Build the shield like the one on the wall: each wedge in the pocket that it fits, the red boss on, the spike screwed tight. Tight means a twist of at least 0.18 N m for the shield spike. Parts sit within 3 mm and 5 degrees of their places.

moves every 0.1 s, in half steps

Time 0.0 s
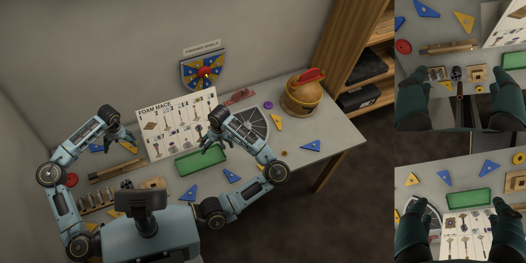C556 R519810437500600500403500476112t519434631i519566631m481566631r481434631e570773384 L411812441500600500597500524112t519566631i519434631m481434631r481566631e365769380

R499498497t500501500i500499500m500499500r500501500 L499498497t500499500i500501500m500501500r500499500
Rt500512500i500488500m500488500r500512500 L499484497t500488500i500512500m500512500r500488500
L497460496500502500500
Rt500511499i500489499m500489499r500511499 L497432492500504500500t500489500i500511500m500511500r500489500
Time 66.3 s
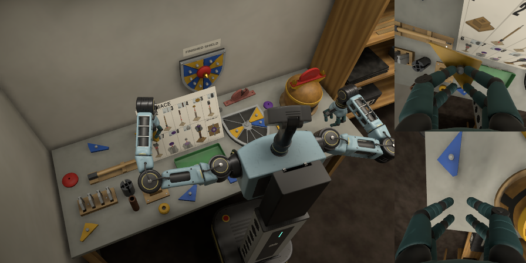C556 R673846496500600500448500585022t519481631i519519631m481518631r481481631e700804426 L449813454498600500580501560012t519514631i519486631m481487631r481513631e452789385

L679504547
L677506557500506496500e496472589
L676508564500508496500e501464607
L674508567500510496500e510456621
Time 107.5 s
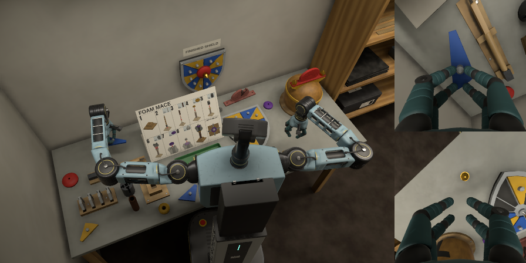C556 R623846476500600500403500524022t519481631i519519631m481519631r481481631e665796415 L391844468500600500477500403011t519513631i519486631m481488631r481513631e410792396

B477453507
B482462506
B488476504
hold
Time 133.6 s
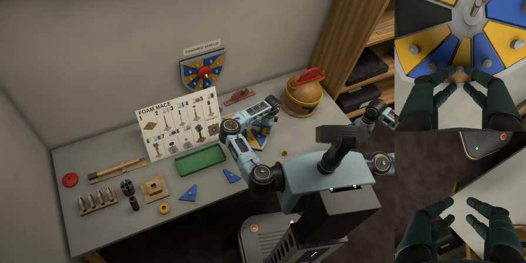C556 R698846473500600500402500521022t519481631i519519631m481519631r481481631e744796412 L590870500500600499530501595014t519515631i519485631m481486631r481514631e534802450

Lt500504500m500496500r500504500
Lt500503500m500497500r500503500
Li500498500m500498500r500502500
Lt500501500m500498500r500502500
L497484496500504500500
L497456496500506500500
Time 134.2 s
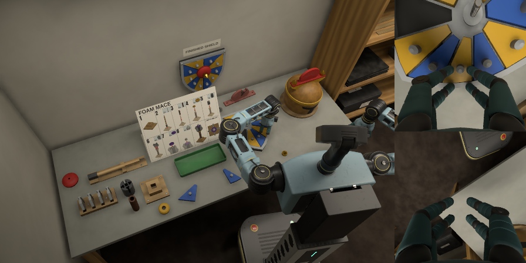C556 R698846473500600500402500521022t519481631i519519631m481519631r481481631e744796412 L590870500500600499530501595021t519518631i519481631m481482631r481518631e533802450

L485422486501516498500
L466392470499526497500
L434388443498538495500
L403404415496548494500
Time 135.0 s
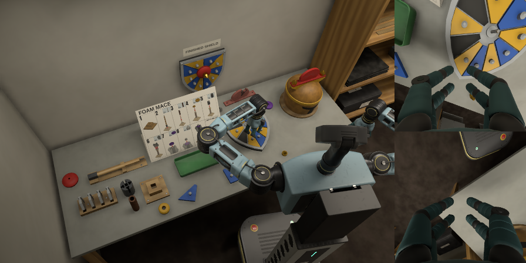C556 R698846473500600500402500521022t519481631i519519631m481519631r481481631e744796412 L570848481504600498562499578022t519519631i519481631m481481631r481519631e507794431

L358498371491556496500
L357500370490556497500
L357498370490556497500
L359498369490556497500
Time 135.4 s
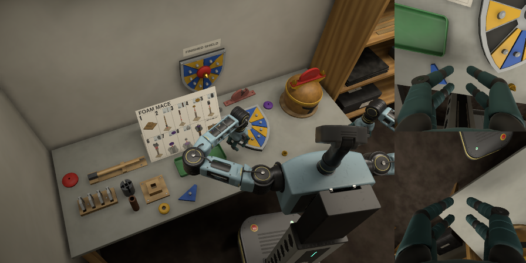C556 R698846473500600500402500521022t519481631i519519631m481519631r481481631e744796412 L546847459505600493585499553022t519519631i519481631m481481631r481519631e493794405

L359498369490556497500
L359500369489556499500
L359500369489558499500e516494325
L358498371489558499500e531498335
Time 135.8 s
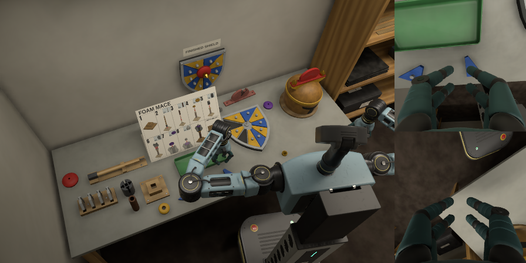C556 R698846473500600500402500521022t519481631i519519631m481519631r481481631e744796412 L524847439504599487597500525022t519519631i519481631m481481631r481519631e492792375

L361500370489558499500e547500345
L361502370488556501500e557494361
L367514375490554502500e561492380
L378526385490550502500e558490399
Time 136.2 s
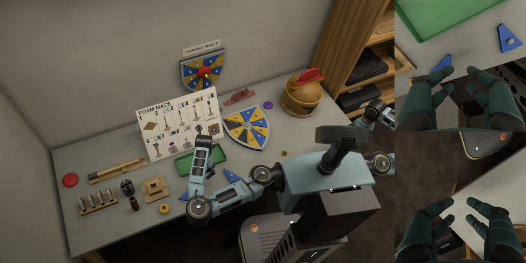C556 R698846473500600500402500521022t519481631i519519631m481519631r481481631e744796413 L505847421500599483600500499022t519519631i519481631m481481631r481519631e500792352

L400542404492542503500e547490432
L426556428494534504500e533490456
L452562452494524504500e517494479
L473560473496516503500
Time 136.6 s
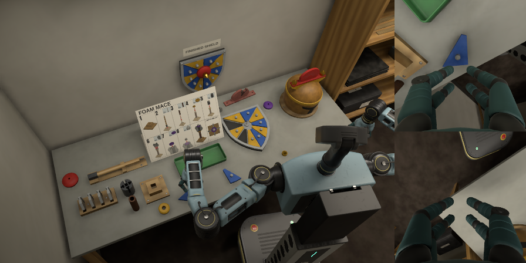C556 R698846473500600500402500521022t519481631i519519631m481519631r481481631e744796412 L489855406495598479597500475022t519519631i519481631m481481631r481519631e506790343

L486548487496510503500
L496534494499506502500
L499520497
hold
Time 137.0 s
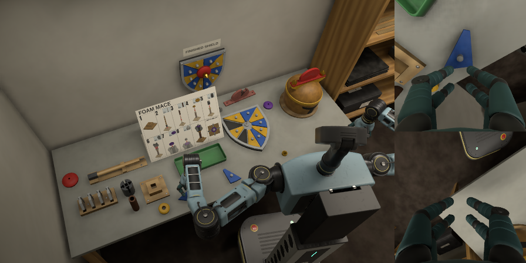C556 R698846473500600500402500521022t519481631i519519631m481519631r481481631e744797413 L488862404493597478596500471022t519519631i519481631m481481631r481519631e506790344

L501504498
hold
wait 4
L502500501
hold
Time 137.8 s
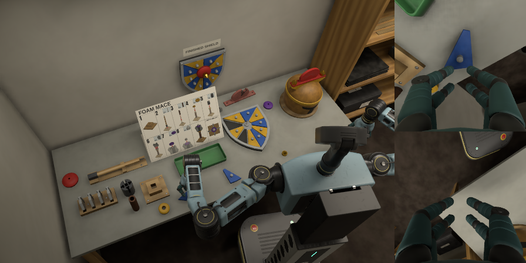C556 R698846473500600500402500521022t519481631i519519631m481519631r481481631e744797413 L488862404493597479596500471022t519519631i519481631m481481631r481519631e506790344

hold
hold
L500514500
L498528499
L498540499
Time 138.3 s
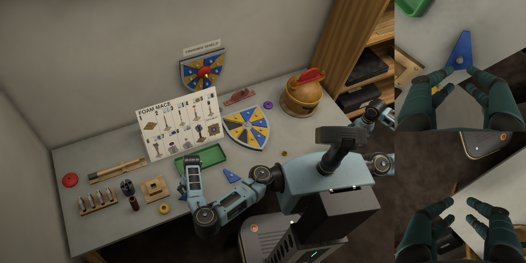C556 R698846473500600500402500521022t519481631i519519631m481519631r481481631e744797413 L488864405493597478596500471022t519519631i519481631m481481631r481519631e505790344

L498544499500502500500
L499538497
L501530498
hold
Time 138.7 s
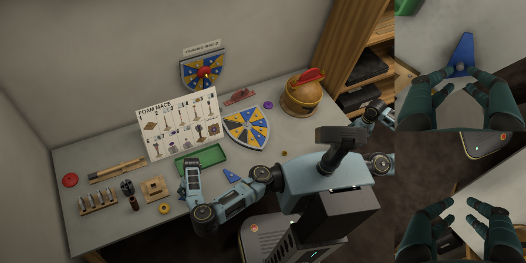C556 R698846473500600500402500521022t519481631i519519631m481519631r481481631e744797413 L488870405493597478595500470022t519519631i519481631m481481631r481519631e504790346

hold
hold
Lt500496500i500505500m500504500r500496500
hold
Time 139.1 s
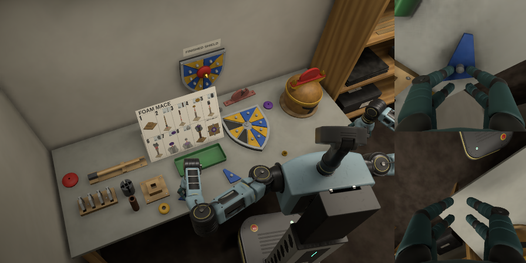C556 R698846473500600500402500521022t519481631i519519631m481519631r481481631e744797413 L488871405493597478595500470018t519517631i519483631m481483631r481517631e504790347

Lt500495500i500505500m500504500
Lt500499500i500502500m500501500r500499500
Lt500499500i500502499m500502500r500498500
Lt500499500i500503499
hold
Lt500498499
Lm500501499
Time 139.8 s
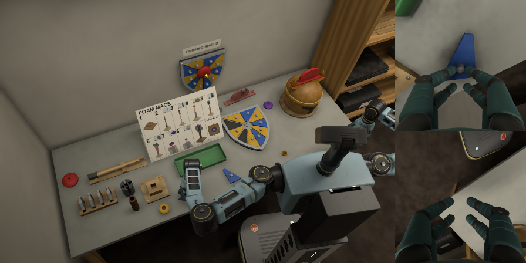C556 R698846473500600500402500521022t519481631i519519631m481519631r481481631e744797413 L488871405493597478595500470012t519514631i519486631m481486631r481514631e504790346

Lr500499500
Lm500501500
hold
hold
L501474498500498500500e507508490
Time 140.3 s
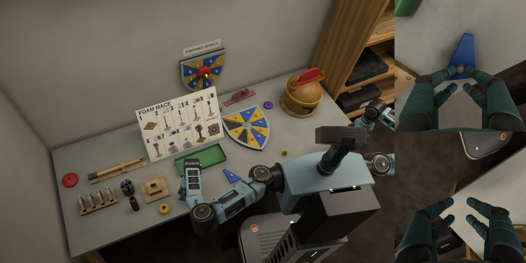C556 R698846473500600500402500521022t519481631i519519631m481519631r481481631e744797413 L488871405493597478595500470012t519514631i519486631m481487630r481513631e504790346

L503442499500496500500
L507400504500488500500
L517372511500484500500
L535366533
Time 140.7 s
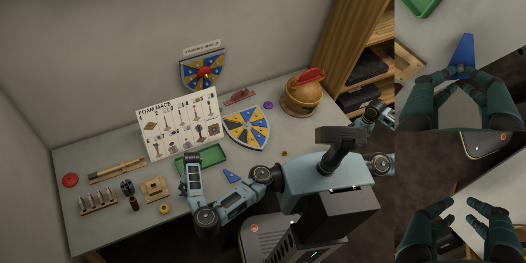C556 R698846473500600500402500521022t519481631i519519631m481519631r481481631e744797413 L489856406494598479597500475012t519514631i519486631m481487631r481513631e506790344

L557378557500498500500
L576414590498518499500
L589450619498536499500
L597480639498554499500
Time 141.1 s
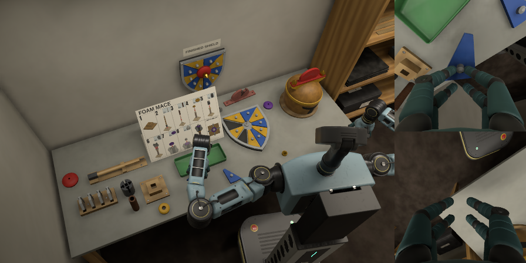C556 R698846473500600500402500521022t519481631i519519631m481519631r481481631e744797413 L500843420492597479594501466012t519514631i519486631m481487631r481513631e500790353

L602494647500564500500
L605500649501570498500
L611500647501572498500e476518691
L616500641501568498500e497516692
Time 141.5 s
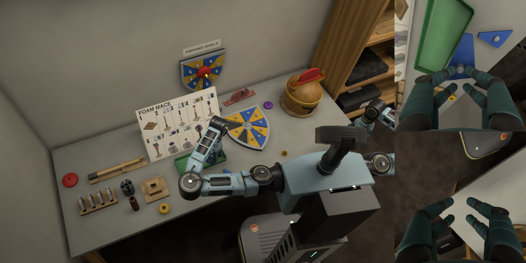C556 R698846473500600500402500521022t519481631i519519631m481519631r481481631e744796413 L515843444485597482576500435012t519514631i519486631m481487631r481513631e491792380

L622500637501562498500e517512689
L627500631503552499500e539510684
L633500625503544499500e555506674
L637498620503534499500
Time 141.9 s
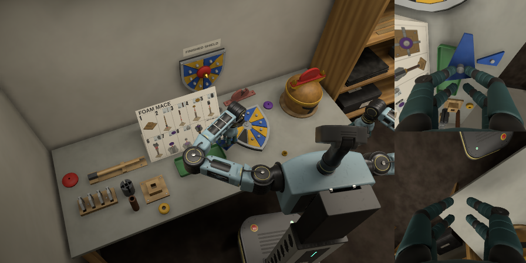C556 R698846473500600500402500521022t519481631i519519631m481519631r481481631e744796412 L534843465481597487555499416012t519514631i519486631m481487631r481513631e495794410

L638500619503526499500e588488657
Re501496503 L626500624503518499500e602476643
L602500632503514499500e607474623
L551500641503514499500
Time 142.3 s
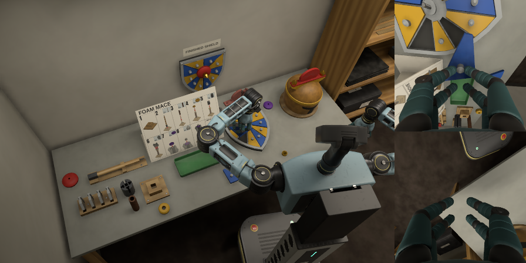C556 R698846473500600500402500521022t519481631i519519631m481519631r481481631e744796412 L552843485480597488546499411012t519514631i519486631m481487631r481513631e509792433

L501504643503518499500
L458516631503526499500
L438532610504532500500
L440550578504532500500
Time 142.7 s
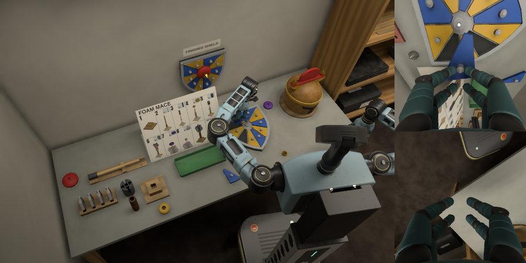C556 R698846473500600500402500521022t519481631i519519631m481519631r481481631e744796412 L549845503479597490536498407012t519514631i519486631m481487631r481513631e520791443

L456558550504530500500
L473558527504524502500
L486552511502518501500
L492538503
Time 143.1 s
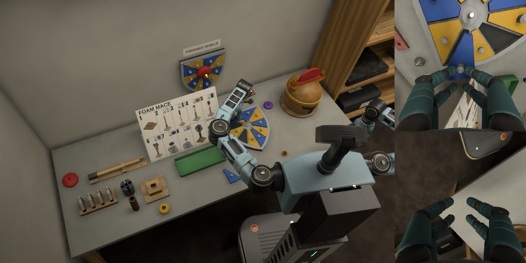C556 R698846473500600500402500521022t519481631i519519631m481519631r481481631e744796412 L543853510478597494523500403012t519514631i519486631m481487631r481513631e521795444

L498526499502506501500
L499514497
hold
hold
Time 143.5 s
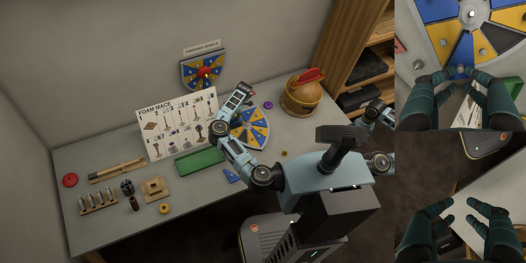C556 R698846473500600500402500521022t519481631i519519631m481519631r481481631e744796412 L543857510478597496520500402012t519514631i519486631m481487631r481513631e521796444

Li500503499
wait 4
L497500496
hold
hold
hold
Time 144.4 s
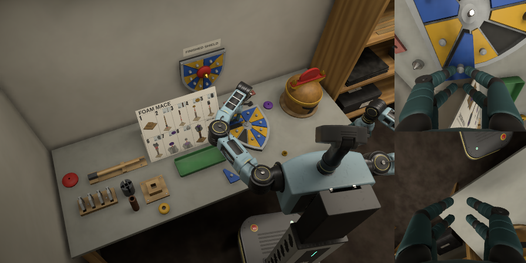C556 R698846473500600500402500521022t519481631i519519631m481519631r481481631e744796412 L543857510478597496520500402012t519514631i519486631m481487631r481513631e521796444

hold
L498514499
L498530499
L498542499
L498548499
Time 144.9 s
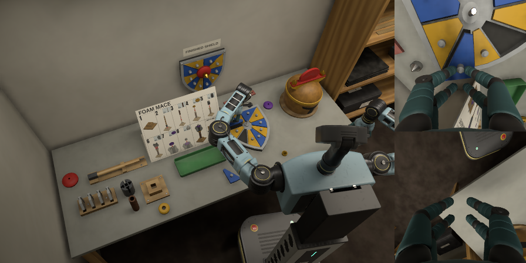C556 R698846473500600500402500521022t519481631i519519631m481519631r481481631e744796412 L542859510477597496520500402012t519514631i519486631m481487631r481513631e522797444

L501542498
L501536498
L501528498
L499520497
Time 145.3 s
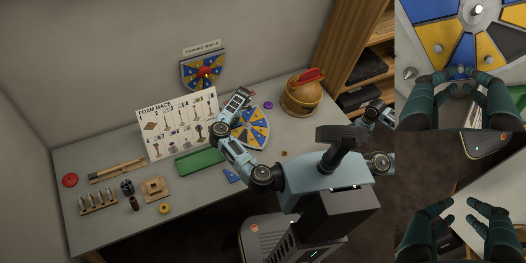C556 R698846473500600500402500521022t519481631i519519631m481519631r481481631e744796412 L543867510478597495520500402011t519514631i519486631m481487631r481513631e522800444

L499514497
L497510496
hold
L498502499
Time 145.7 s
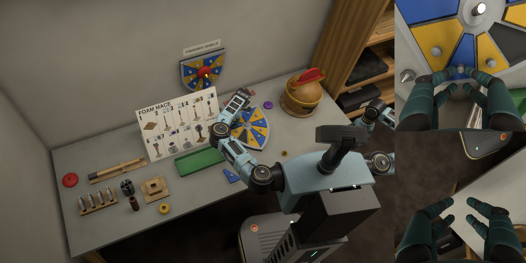C556 R698846473500600500402500521022t519481631i519519631m481519631r481481631e744796412 L542869510478597496520500402011t519514631i519486631m481487631r481513631e523801444

hold
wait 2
Lt500499500i500502500
Li500501500
Lt500501500i500499500m500499500r500501500
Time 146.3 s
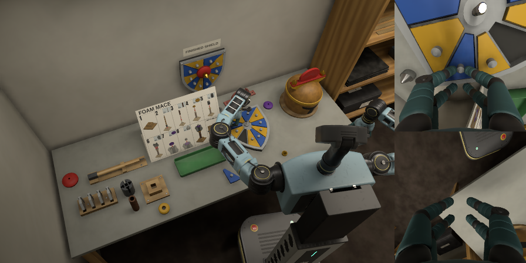C556 R698846473500600500402500521022t519481631i519519631m481519631r481481631e744796412 L542869510478597496520500402012t519514631i519486631m481487631r481513631e523801444

Lt500503500i500496500m500496500r500504500
Lt500504500
Li500497500m500496500r500504500
Li500498500
hold
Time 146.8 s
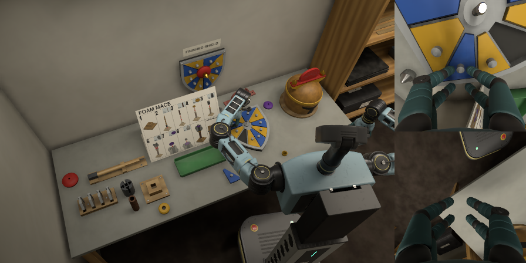C556 R698846473500600500402500521022t519481631i519519631m481519631r481481631e744796412 L542869510478597496520500402019t519518631i519483631m481483631r481517631e523801444

L499494497i500499500m500499500r500501500
L500472496i500499500m500499500r500501500
L501442494501498498500t500501500
L507404481500492496500
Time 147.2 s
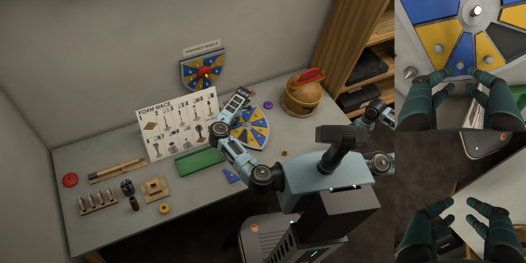C556 R698846473500600500402500521022t519481631i519519631m481519631r481481631e744796412 L543864510478597496521500402021t519519631i519481631m481482631r481518631e522800444

L517380461501486494500t500506500i500494500m500493500r500507500
L526384424502480492500t500518500i500482500m500482500r500518500
L533404387503476490500t500528500i500471500m500471500r500529500
L525440352503474490500t500526500i500473500m500473500r500526500
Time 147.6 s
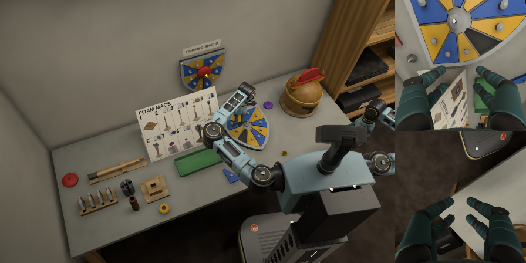C556 R698846473500600500402500521022t519481631i519519631m481519631r481481631e744796412 L546849501482598496529501404053t519535631i519467632m481467631r481533631e515793439

L512468330501472489500t500516500m500482500r500518500
L490488319501472489500
L470498316500472491500
L447500321500472491500
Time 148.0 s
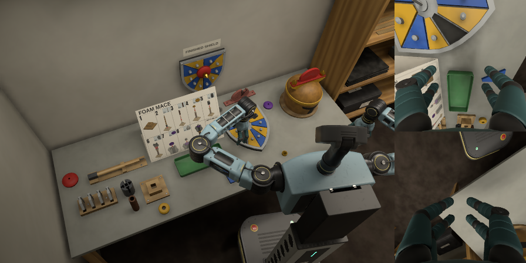C556 R698846473500600500402500521022t519481631i519519631m481519631r481481631e744796412 L546845472488599496544502410086t519551631i519449631m481449631r481551631e500793422

L429502327500472491500
L408502337501472489500
L391502349503472490500
L374502365502472492500
